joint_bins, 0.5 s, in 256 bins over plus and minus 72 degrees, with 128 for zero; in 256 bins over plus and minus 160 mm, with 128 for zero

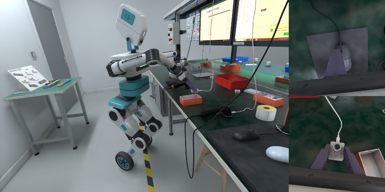R joints 105 -2 -111 93 -120 61 -90, 529 126 811, 61 22 -76, 33 -94 0, 44. L joints 106 106 -99 125 90 -98 53, 272 465 803, 0 0 -100, 55 -84 0, 0. Torso joints 219. Base. Camera 770 -1007 1207, -50 79 -35, 86 50 -10

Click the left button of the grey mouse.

128 128 128 128 128 128 128 68 126 128 126 128 126 131 128 0 128 128 128 128
